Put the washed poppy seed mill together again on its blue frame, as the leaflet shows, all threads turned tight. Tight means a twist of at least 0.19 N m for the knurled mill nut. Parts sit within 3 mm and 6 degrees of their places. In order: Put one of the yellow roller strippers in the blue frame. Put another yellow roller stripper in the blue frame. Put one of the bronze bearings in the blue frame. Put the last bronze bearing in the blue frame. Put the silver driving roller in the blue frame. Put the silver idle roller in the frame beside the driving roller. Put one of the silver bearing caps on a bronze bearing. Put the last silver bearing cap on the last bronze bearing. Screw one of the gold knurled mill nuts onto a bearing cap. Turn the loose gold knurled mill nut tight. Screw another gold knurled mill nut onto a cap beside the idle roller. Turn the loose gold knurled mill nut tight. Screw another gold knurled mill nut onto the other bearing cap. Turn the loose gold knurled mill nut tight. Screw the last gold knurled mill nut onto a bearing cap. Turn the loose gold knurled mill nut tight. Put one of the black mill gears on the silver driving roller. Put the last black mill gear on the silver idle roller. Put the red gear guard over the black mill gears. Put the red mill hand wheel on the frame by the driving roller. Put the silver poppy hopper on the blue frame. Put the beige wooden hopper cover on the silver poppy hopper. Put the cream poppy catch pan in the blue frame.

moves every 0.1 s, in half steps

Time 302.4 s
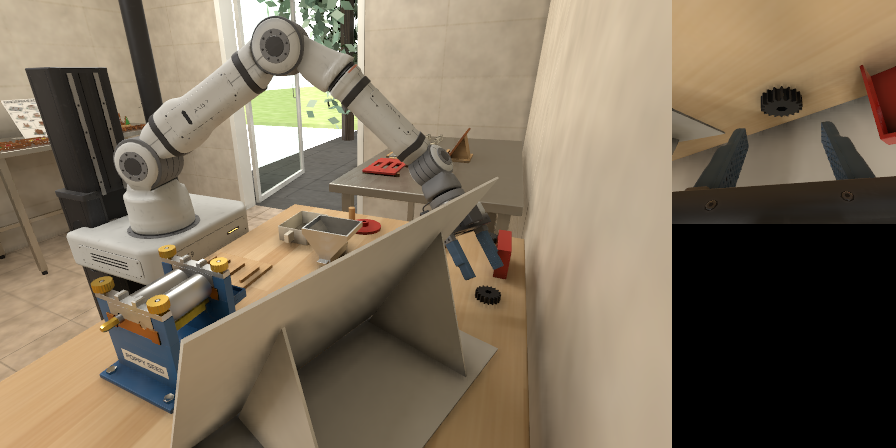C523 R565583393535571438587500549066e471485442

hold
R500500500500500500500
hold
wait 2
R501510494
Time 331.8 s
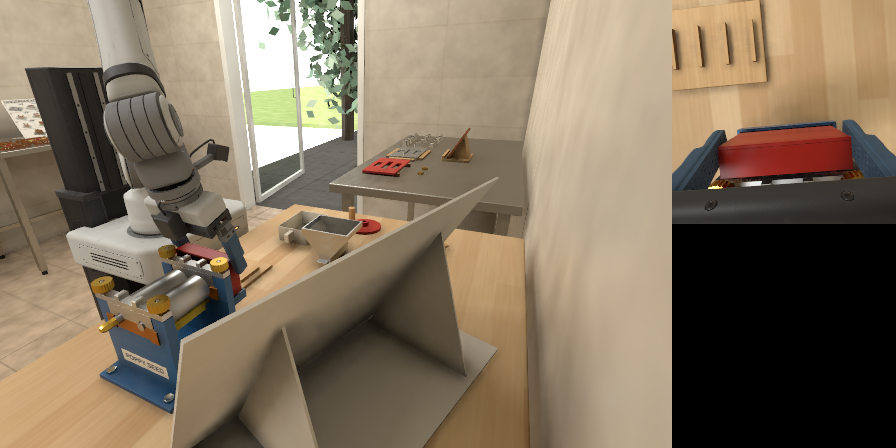C523 R446566379511595528590502456103e406447422

R498514501
hold
hold
R498502501
R498492501
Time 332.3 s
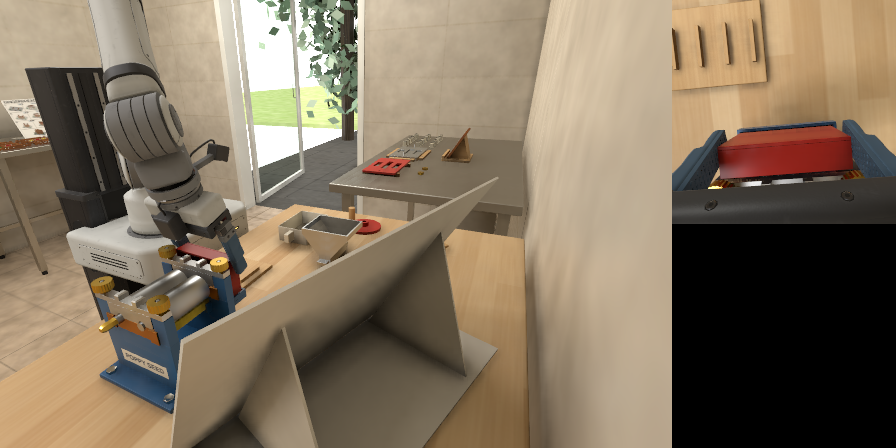C523 R445566379512595528590502456103e406448422

R498490501
hold
hold
hold
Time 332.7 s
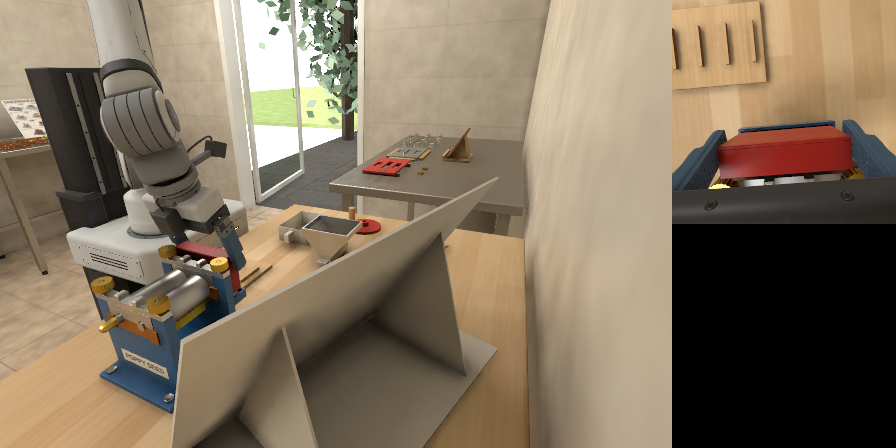C523 R445565379513595527590500456103e405447424

R501504502
R501510502502498499500
R503514501
R500516500
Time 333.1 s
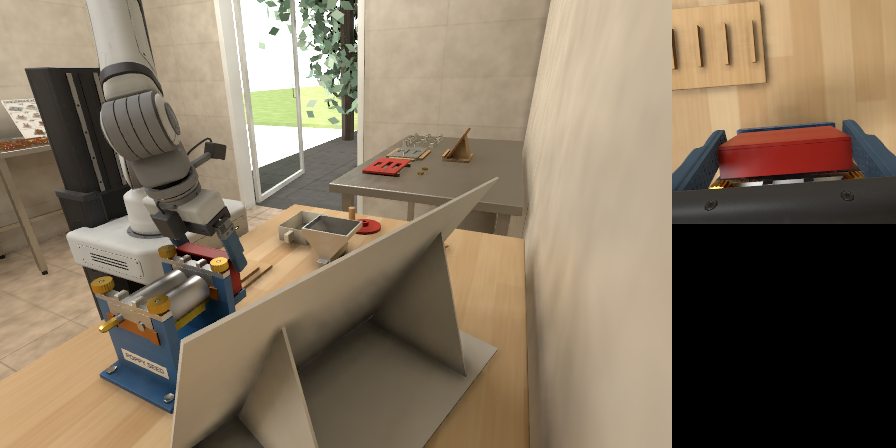C523 R445566379514595528590499457103e406447423

R500516500500500500500
hold
hold
hold
R501504502
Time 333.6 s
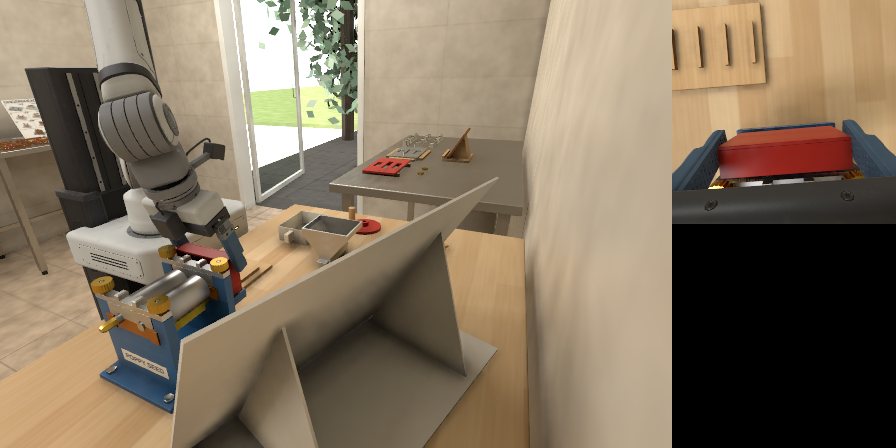C523 R445566379514595528590499457103e406447422

R501492502
R501490502
hold
hold
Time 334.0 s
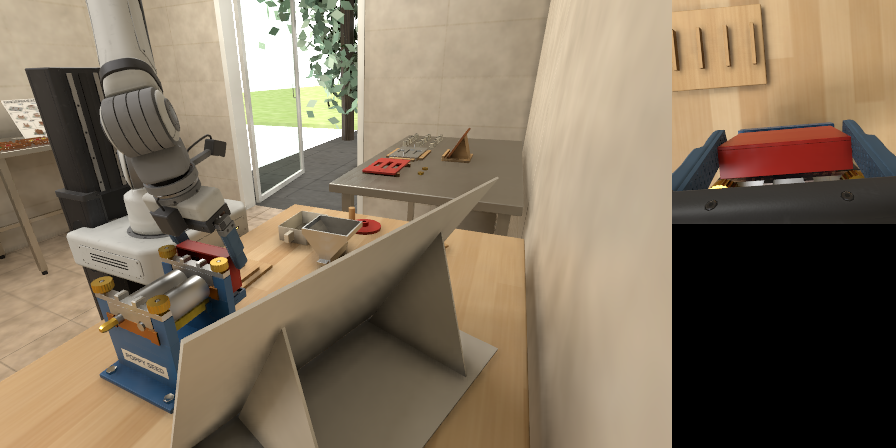C523 R446564380514595528590499457103e405447424

hold
R498504497
R497512495
R498516497
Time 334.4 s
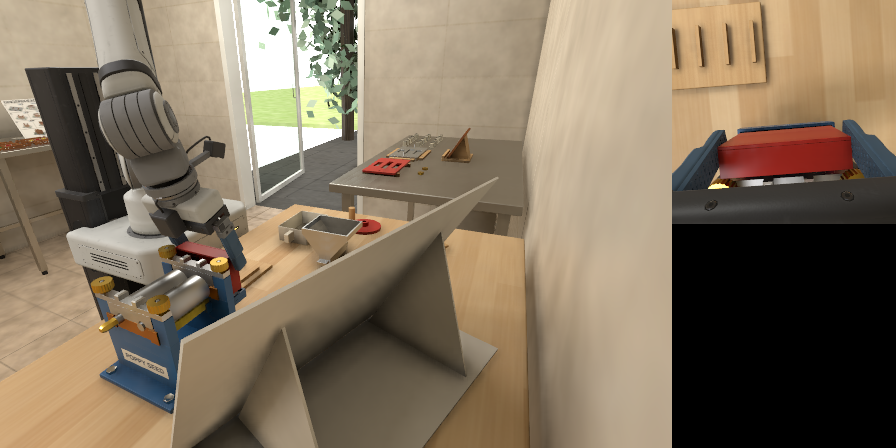C523 R445565379514595528590499457103e405447423

R500516500
R500516500
hold
hold
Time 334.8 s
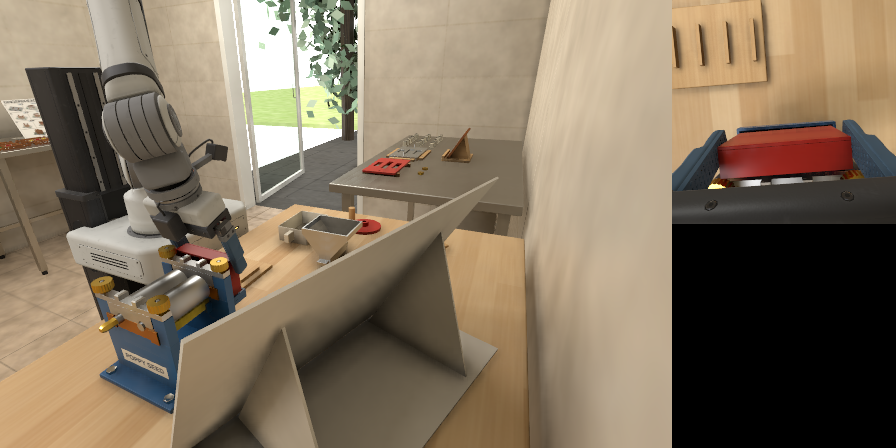C523 R445566379512595528590501457103e406448422

R498502501
R498492501
R500490500
R500492500
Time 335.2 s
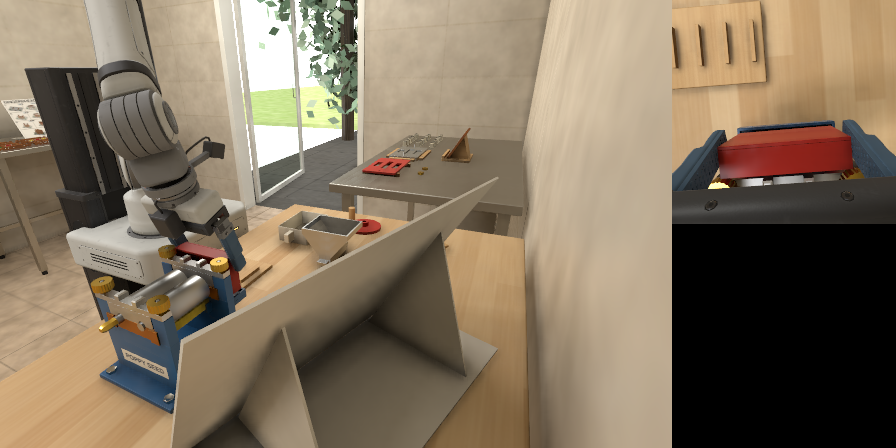C523 R445565379514595528590499457103e405447423

hold
hold
hold
R501504502
R501512502
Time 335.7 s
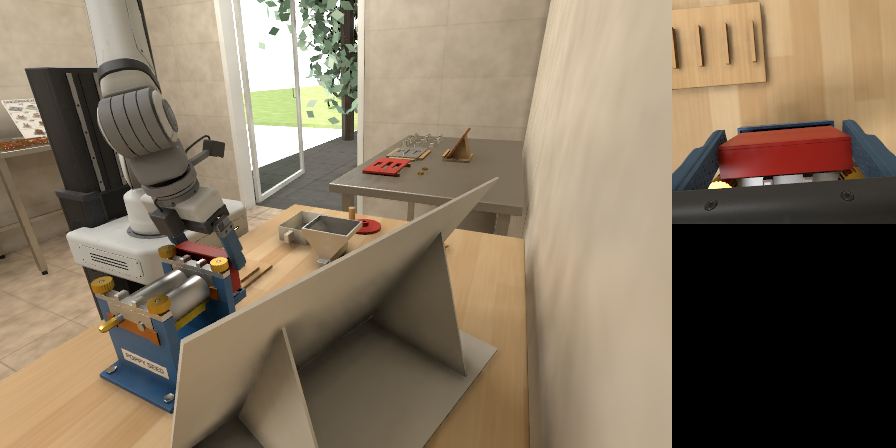C523 R445565379514595528590499457103e405447423

R501516502
R500516500
R500510500
hold
